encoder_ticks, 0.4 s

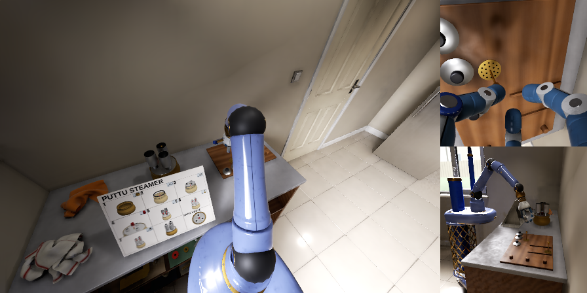R joints 20 35 -3 94 4 30 9, 602 -220 159, 32 -13 -94, 77 -53 34, 22, tips 0 -19 146, 16 10 147, -17 9 147. Torso joints 595. Base. Camera 15 115 785, 66 -31 -68, -42 -91 0
2270,2446,2009,3120,2089,2393,2150,22,0,-19,146,16,10,147,-17,9,147,595,0,0,2048

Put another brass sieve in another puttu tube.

2306,2493,2007,3084,2095,2411,2131,22,0,-19,146,16,10,147,-16,9,147,595,0,0,2048
